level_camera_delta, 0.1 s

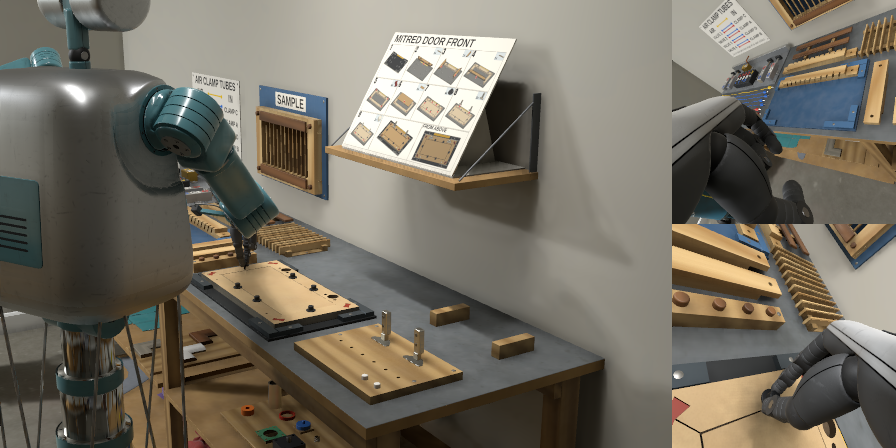R -227 623 2035, 0 100 0, 34 0 94, 1, tips 16 35 125, 16 57 126, 6 46 62. L -617 340 2057, 0 100 0, -17 0 -99, 21, tips 16 -22 106, 17 -72 108, 7 -44 74. Base. Camera 656, 0 25 97, 100 0 0

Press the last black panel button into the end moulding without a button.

R500508500500500501499t502514496i503486495m500500500 L500500500500500500501t500500500i500500500m500500500 B500500500
